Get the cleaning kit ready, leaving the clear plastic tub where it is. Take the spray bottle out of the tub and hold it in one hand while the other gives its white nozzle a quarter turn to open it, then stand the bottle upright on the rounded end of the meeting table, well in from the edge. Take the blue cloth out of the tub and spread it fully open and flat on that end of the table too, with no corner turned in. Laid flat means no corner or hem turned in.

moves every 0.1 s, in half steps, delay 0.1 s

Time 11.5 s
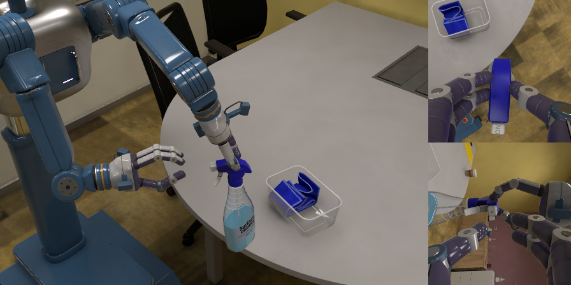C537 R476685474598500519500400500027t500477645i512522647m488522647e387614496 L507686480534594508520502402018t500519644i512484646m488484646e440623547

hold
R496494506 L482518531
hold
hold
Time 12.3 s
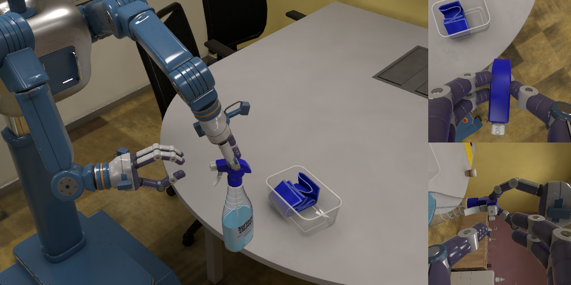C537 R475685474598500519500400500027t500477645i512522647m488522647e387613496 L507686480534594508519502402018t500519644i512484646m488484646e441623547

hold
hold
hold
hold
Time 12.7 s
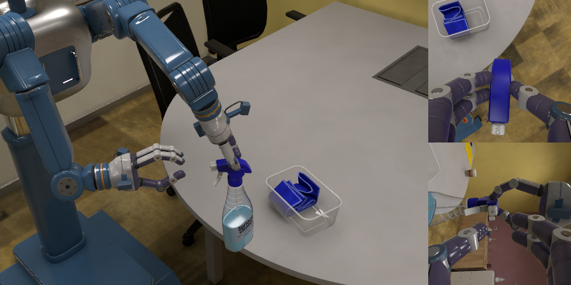C537 R475685474598500519500400500027t500477645i512522647m488522647e387613496 L507686480534594508519502402018t500519644i512484646m488484646e441623547

hold
hold
L485520541504506502500
L489518555502510500500
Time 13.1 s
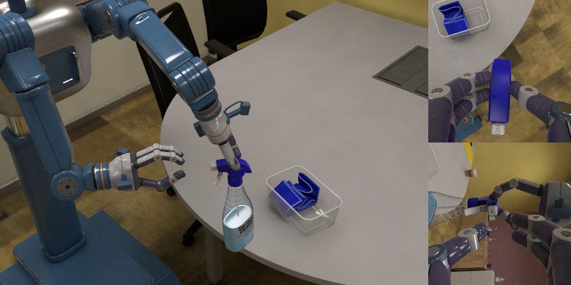C537 R476685474598500519500400500027t500477645i512522647m488522647e387613496 L507686480534594508519502402018t500519644i512484646m488484646e441623547

L496514568500514500500
L500520586502518500500
L502524596504520500500
L504520590502520500500
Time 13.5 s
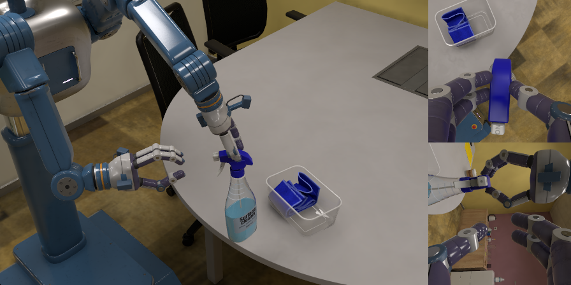C537 R475685474598500519500400500027t500477645i512522647m488522647e387613496 L508690495536593504507502400018t500519644i512484646m488484646e436609555

L505518586502518500500
L505520586504518500500
L503522586504518500500
L503524582502516500500
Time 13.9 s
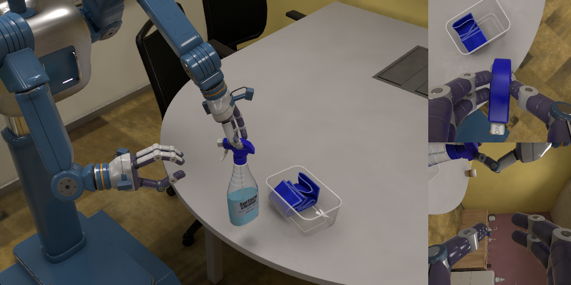C537 R475685473598500519500400500027t500477645i512522647m488522647e387613496 L511696513536593501493504400018t500518644i512484646m488484646e437598565

L502532568502512498500
L501542552502508498500
L500546532502504500500
L499544518
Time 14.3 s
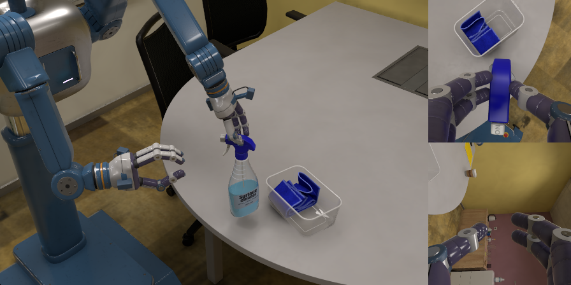C537 R475685474598500519500400500027t500477645i512522647m488522647e387613496 L512705526536593498484504401018t500518644i512484646m488484646e442595573

L497532508
L494522506
L494508504
L496498504
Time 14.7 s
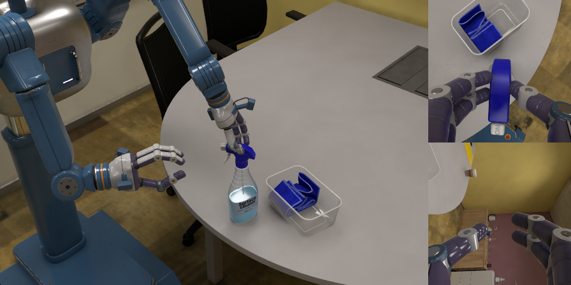C537 R476685474598500519500400500027t500477645i512522647m488522647e387613496 L512713528536593499484505401018t500518644i512484646m488484646e446599572

hold
Lt500471484i500526487m500524488
hold
L496498504t500477490i500520491m500519492
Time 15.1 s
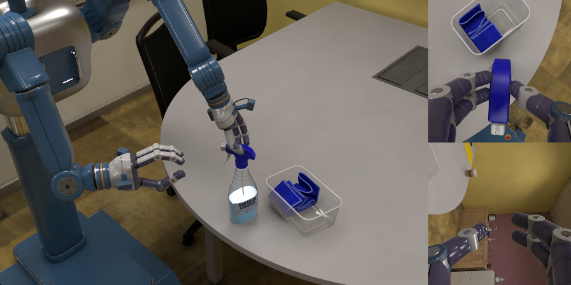C537 R476685474598500519500400500027t500477645i512522647m488522647e387613496 L512713528536593499484505401018t500519644i512484646m488484646e446599572

Lt500492497i500507498m500507498
L496496504t500501500i500499500m500499500
Lt500503500i500497500m500497500
Lt500504500i500495500m500495500
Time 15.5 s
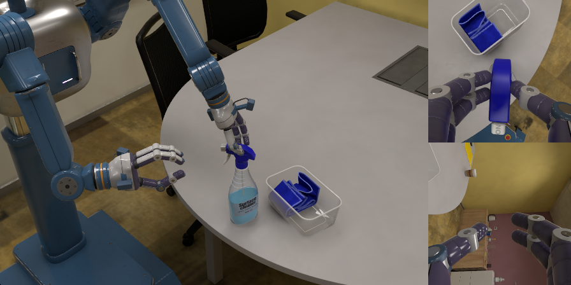C537 R475685474598500519500400500027t500477645i512522647m488522647e387613496 L512713528536593499484505401021t500521645i512482646m488482646e446599572

Lt500507500i500492500m500491500
Lm500493500
Lt500505501
hold
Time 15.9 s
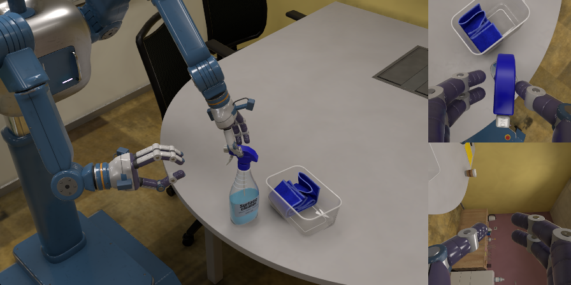C537 R475685474598500519500400500027t500477645i512522647m488522647e387613496 L512713528536593499484505401036t500528645i512475646m488475646e446599572

Lt500500501
Lt500499500
hold
hold
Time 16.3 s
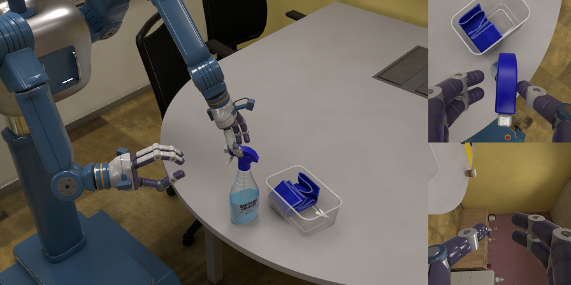C537 R475685474598500519500400500027t500477645i512522647m488522647e387613496 L512713528536593499484505401038t500529646i512474646m488474646e446599572

L504502498496500500500
L510510493492500501500
L510516495492500501500t500499500
L504520498
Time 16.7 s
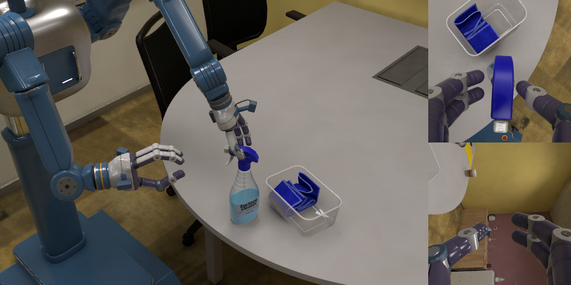C537 R475685474598500519500400500027t500477645i512522647m488522647e387613496 L513714526535593495484501401037t500528645i512474646m488474646e448600572

L500514500t500499500
hold
hold
hold
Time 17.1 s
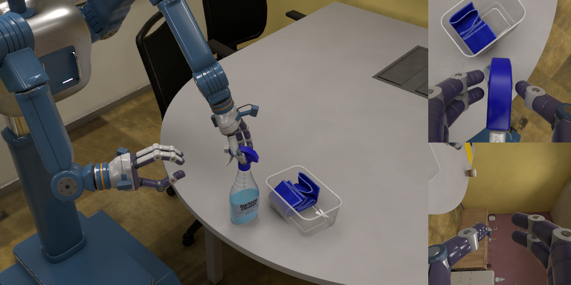C537 R475685474598500519500400500027t500477645i512522647m488522647e387613496 L514717525535594494484500401037t500528645i512474646m488474646e450602571

Lt500495500i500504500m500505500
hold
Lt500495500i500504500
Lt500495500i500504500m500505500
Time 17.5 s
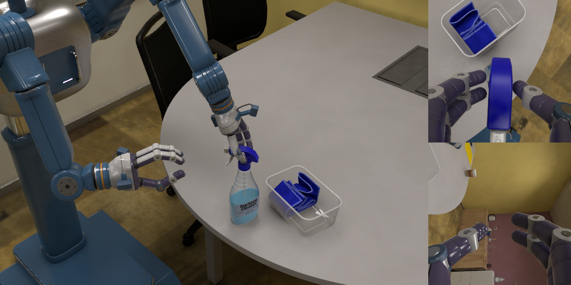C537 R475685474598500519500400500027t500477645i512522647m488522647e387613496 L514717525535593494484500401029t500523645i512477646m488478646e450602571

Lt500495500i500504500m500504500
Lt500501500i500504500m500505500
Lt500501500i500505500m500499500
Lt500486495i500508497m500509497
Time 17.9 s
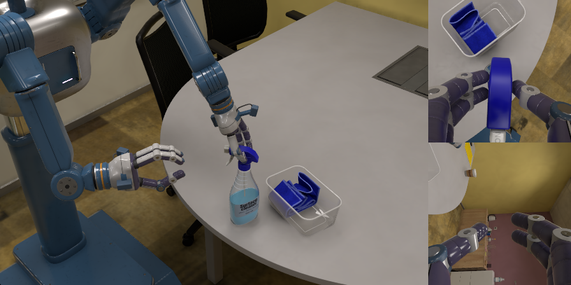C537 R475685474598500519500400500027t500477645i512522647m488522647e387613496 L514717525535593494484500401025t500522646i512480647m488480647e450602571

Lt500472488i500516494m500518493
Lt500465481i500524489m500526488
Lm500526488
Li500526489m500527488
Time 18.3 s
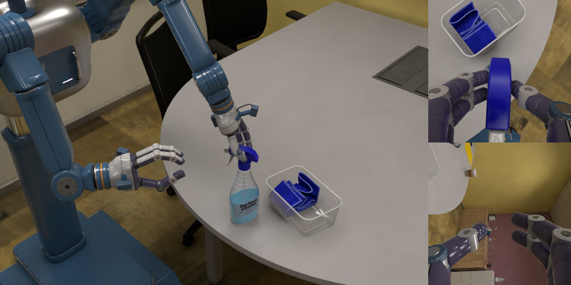C537 R475685474598500519500400500027t500477645i512522647m488522647e387613496 L514717525535594495484500401020t500519645i512481646m488481646e450602571

hold
hold
L496482504
L496464504
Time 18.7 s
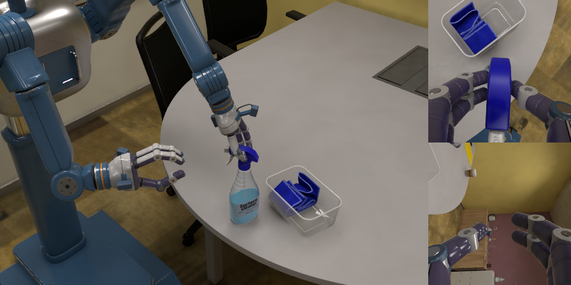C537 R475685474598500519500400500027t500477645i512522647m488522647e387613496 L514717526535594495484501401020t500518645i512481646m488481646e450602571

L496448496498498498500
L493440488498496500500
L490440469500492500500
L489450449500488500500
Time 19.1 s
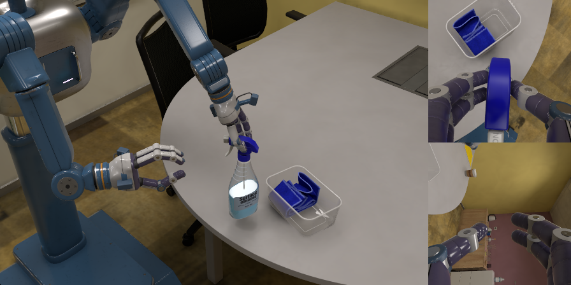C537 R475685474598500519500400500027t500477645i512522647m488522647e387613496 L514706523535593495486500401020t500518645i512481646m488481646e446598573

L486458433500486500500
L483462427500484500500
L483462425500484500500
L481460425498484500500
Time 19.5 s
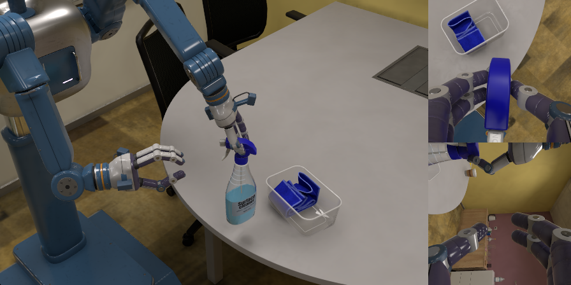C537 R476685473598500519500400500027t500477645i512522647m488522647e387613496 L511698508536593500498501400020t500518645i512481646m488481646e439600564

L479462429498484500500
L481462429498486500500
L480468433500486502500
L476480445504484502500
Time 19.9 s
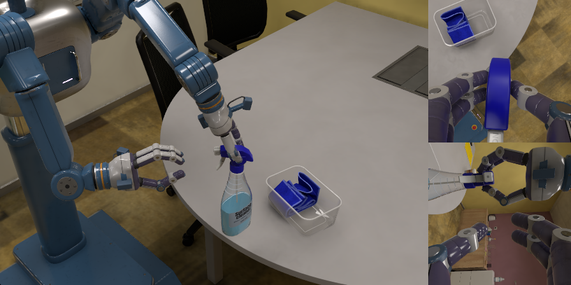C537 R475685474598500519500400500027t500477645i512522647m488522647e387613496 L508690491535593504510501401020t500518645i512481646m488481646e437608555

L478492465504488502500
L479496483504492504500t500469483i500527487m500528487
L482504507504496504500
L483512523
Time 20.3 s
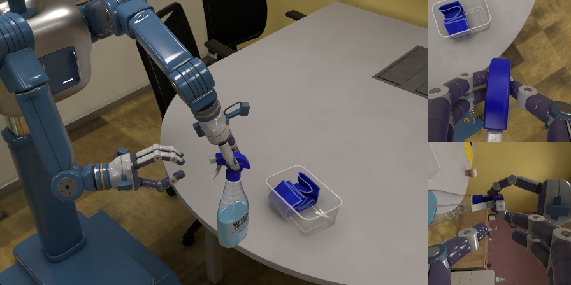C537 R475685473598500519500400500027t500477645i512522647m488522647e387613496 L506686480534594509519502402020t500518644i512481646m488481646e440621548

hold
hold
hold
hold
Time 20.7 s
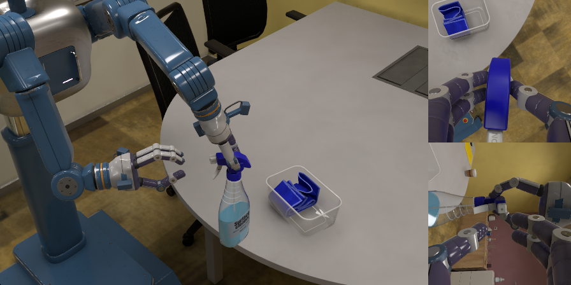C537 R475685474598500519500400500027t500477645i512522647m488522647e387613496 L507686480534594508519502402020t500518644i512481646m488481646e441623547

L482520531504500504500
hold
hold
hold
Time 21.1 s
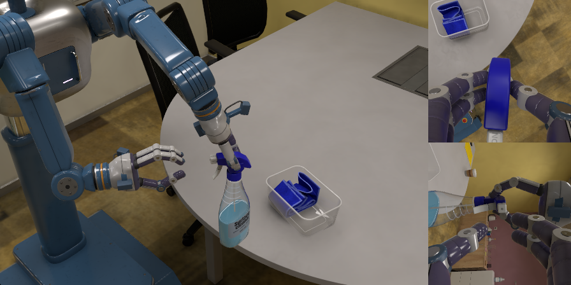C537 R475685474598500519500400500027t500477645i512522647m488522647e387613496 L507686480534594507519501402020t500518644i512481646m488481646e440622548

hold
hold
hold
hold
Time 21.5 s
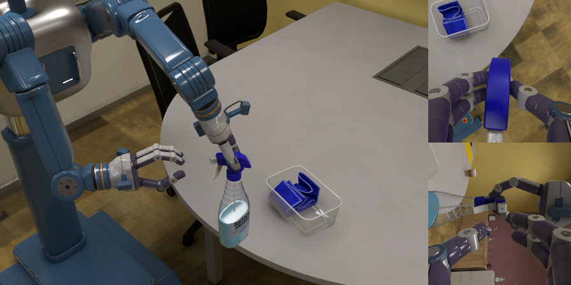C537 R475685474598500519500400500027t500477645i512522647m488522647e387613496 L507686480534594508519501402020t500518644i512481646m488481646e440622548

hold
R509494509t500501500i500499500m500499500
R525492512
R541492517
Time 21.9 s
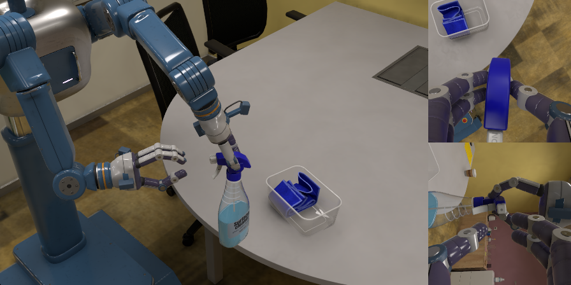C537 R477685474598500519500400500027t500477645i512521647m488521647e387613496 L507686480534594508519501402020t500518644i512481646m488481646e440622548

R549492521 Lt500470484
R547492521
R539492518
R529494512500500500500
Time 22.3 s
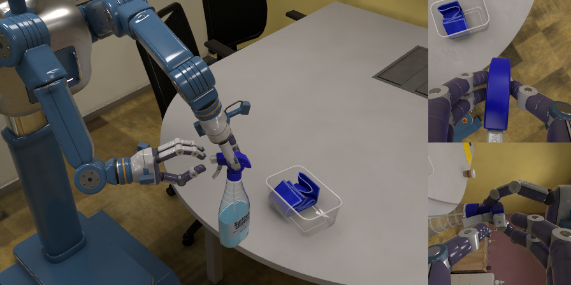C537 R488684477598500519500400500025t500478645i512521647m488521647e392616502 L507686480534594507519501402020t500518644i512481646m488481646e440622548

R521496511
R511496509
hold
hold
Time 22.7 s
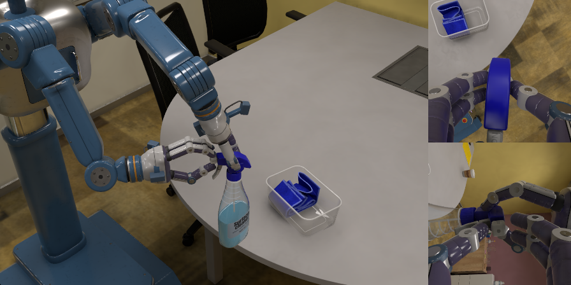C537 R493683478598500519500400500025t500478645i512521647m488521647e394618504 L507686480534594507519501402020t500518644i512481646m488481646e440622548

hold
hold
Rt500505500i500495500m500495500
hold
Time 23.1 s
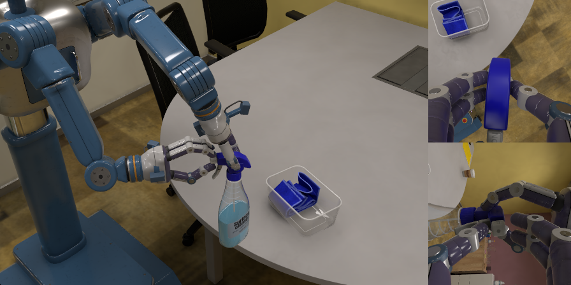C537 R493683478598500519500400500025t500478645i512521647m488521647e394618504 L507686480534594508519501402020t500518644i512481646m488481646e440622548

Rt500505500i500495500m500495500
Rt500505500i500495500m500495500
Rt500500499i500495500m500495500
Rt500499500i500495500m500495500
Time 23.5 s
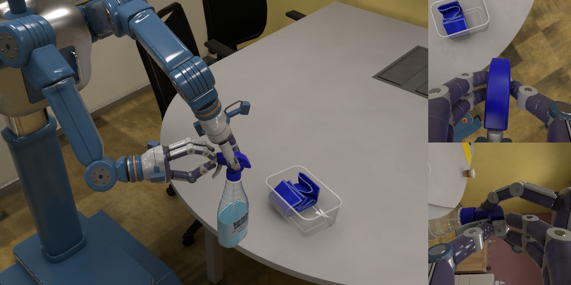C537 R493684478598501519501400500014t500484646i512515647m488515647e394618504 L507686480534594508519501402020t500518644i512481646m488481646e440622548

Rt500501500i500499500m500499500
Rt500515494i500492496m500492496
Rt500528487i500483492m500483492
Rt500534480i500476487m500475487
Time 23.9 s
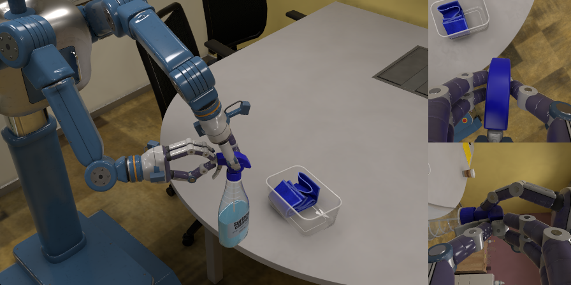C537 R493683478598501519500400500010t500484645i512512646m488513647e394618504 L507686480534594508519501402020t500518644i512481646m488481646e440622548

R494498506510500501500t500532481m500475487
R496496506530500506500i500475487m500474487 L482520529
R496496506555498511500
R496496506579498515500
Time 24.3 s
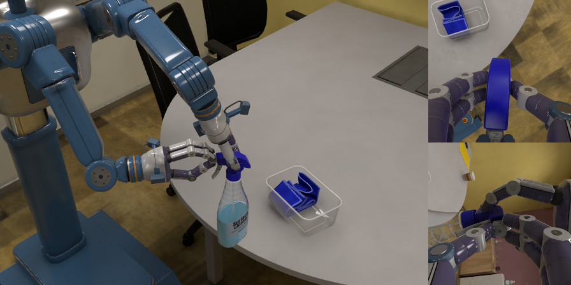C537 R493684478598501519504401484008t500486645i512512646m488513646e394618504 L507686480534594508519501402020t500518644i512481646m488481646e440622548

R494496506593500518500
R494496506601500520500
R496496506601500520500
R496496506603500519500
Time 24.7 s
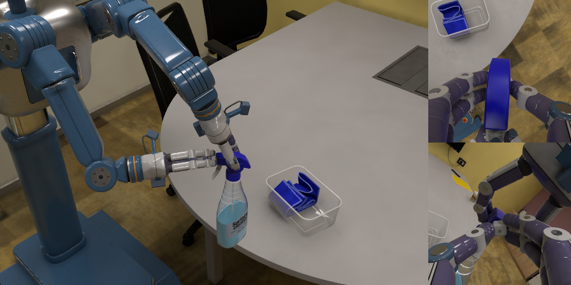C537 R493684478598500519515437424008t500486645i512512646m488513646e394618504 L507686480534594508519501402020t500518644i512481646m488481646e440622548

R496496506599500520500
R495496508593498518500
R495496508579498515500
R496496506565500512500 Lt500470485i500528486
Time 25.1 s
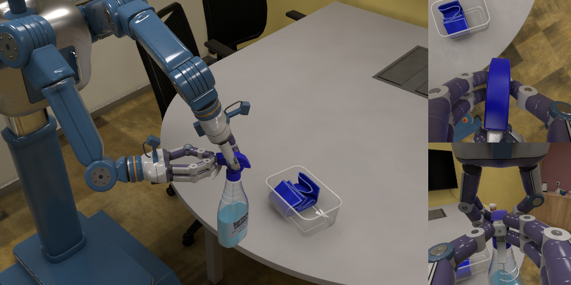C537 R493684478598501519519505402008t500486645i512512646m488513646e394618504 L507686480534594508519501402020t500518644i512481646m488481646e440622548

R496496506543500507500
Ri500473486m500487493
R494494506504498500500
Ri500472485
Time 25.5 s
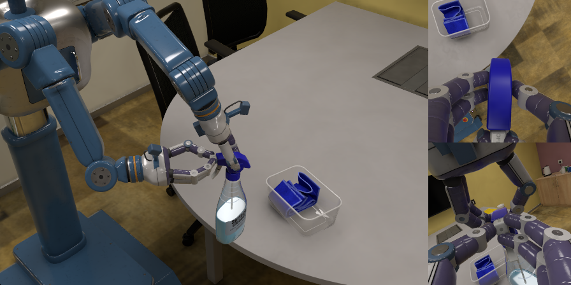C537 R493684478598501519518530406003t500488644i512513646m488505644e394618504 L507686480534594508519501402020t500519645i512482646m488482646e440622548

hold
hold
Rt500520490i500481491m500491496
Rt500505498i500495498m500498499
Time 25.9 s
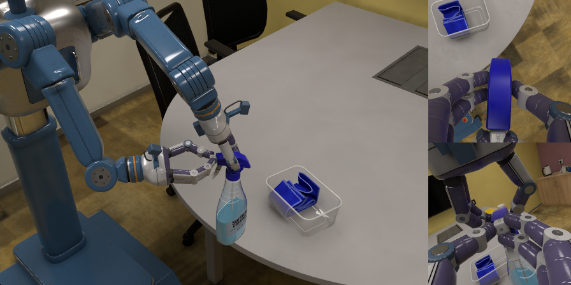C537 R493684478598501519518531406003t500488644i512513646m488505644e394618504 L507685480534594508519501402020t500519645i512482646m488482646e440622548

Rt500498500i500501500m500501500
Rt500496500i500503500m500504500
Rt500494500i500505500m500509501
R496496506t500492500i500505499m500513501
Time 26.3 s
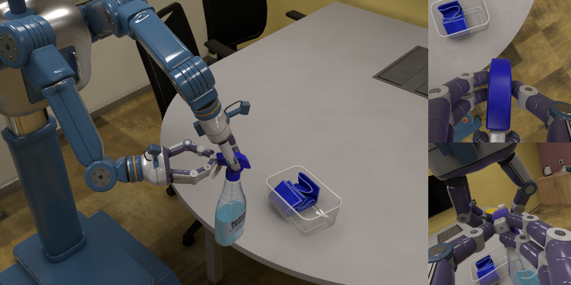C537 R493684478598501519518531407009t500485644i512516647m488508644e394618504 L507686480534594508519501402020t500519645i512482646m488482646e440622548

Rt500495501i500504500m500514502
Ri500502500m500512502
Rm500508502
Rm500500501
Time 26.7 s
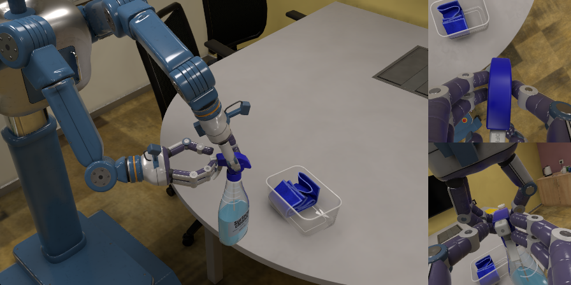C537 R493684478598500519518531407025t500479645i512520646m488522646e394618504 L507686480534594507519501402020t500519645i512482646m488482646e440622548

Rm500497500
hold
hold
hold
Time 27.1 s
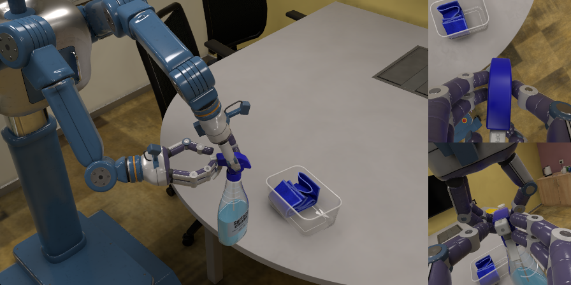C537 R493684478598500519518531407024t500479645i512520646m488521647e394618504 L507686480534594507519501402020t500519645i512482646m488482646e440622548

Rm500499500
R497498508
hold
hold
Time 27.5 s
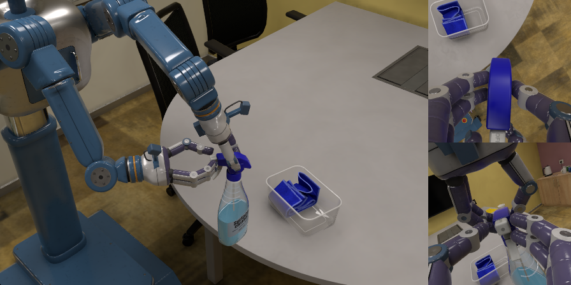C537 R493684478598500519518531407024t500479645i512520646m488520647e394618504 L507685480534594507519501402020t500519645i512482646m488482646e440622548

hold
hold
R480496503 L482520535506502504500
R460496501 L484518539506504504500
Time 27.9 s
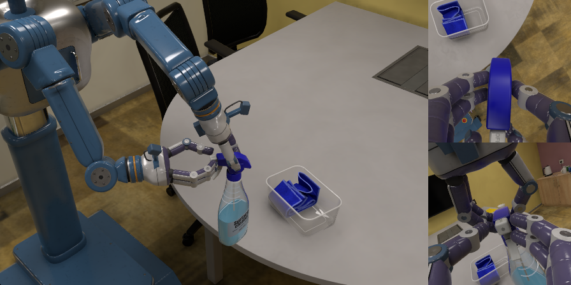C537 R492684478598500519518531407024t500479645i512520646m488520647e394618504 L507686480534594507519501402020t500519645i512482646m488482646e440622548

R440502500500498500500 L491512547504508502500
R430512502498494498500 L502510558502512502500
R439528516496490496500 L523504573500514500500
R458546531494484496500 L542500586500512500500
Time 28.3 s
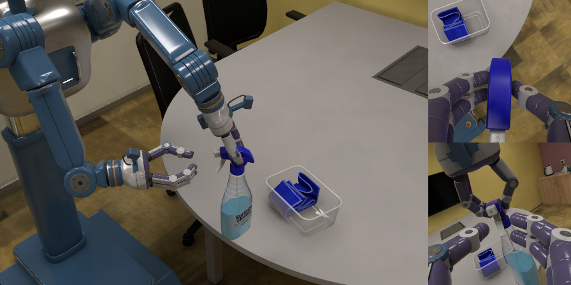C537 R481685477598500521520530407024t500479645i512520646m488520647e390615500 L509685485535593505513500401020t500519645i512482646m488482646e439614552

R470554538494482496500 L550502593500512500500
R474554538494482496500 L552504593502512498500
R470552538494482496500 L554498589500512498500t500468484i500526488
R468550536494482494500 L550494587500512498500
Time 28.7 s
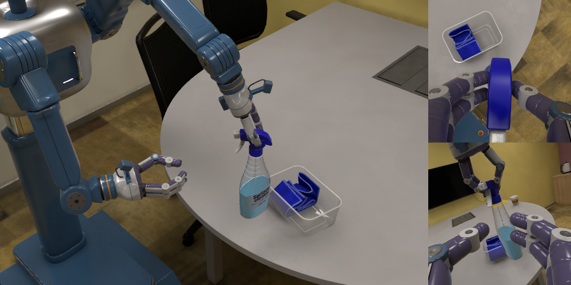C537 R473698485594499534533524409024t500479645i512520646m488520647e391623493 L522687506536593501502500400020t500519645i512482646m488482646e443604563

R468552536494482494500 L552494589500512496500
R470554536494482496500 L554496591500512498500
R472552536494484496500 L554496591502512498500
R470552538494484496500 L556496593502512498500
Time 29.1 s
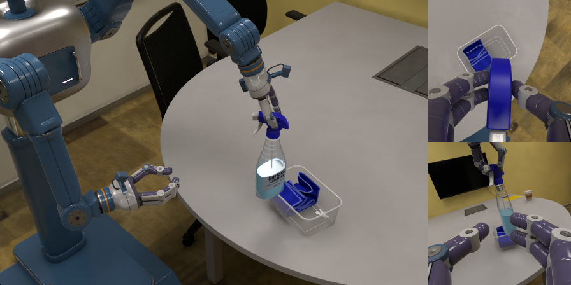C537 R467710492589498545545518413024t500479645i512520646m488520647e392633488 L534687524536593496492499400020t500519645i512482646m488482646e453599578

R470552536492482497500 L554496595502510498500
R470552536492482495500 L552496595502510496500
R468550536494482494500 L554494595502510496500
R468552536494482496500 L554496597502510498500
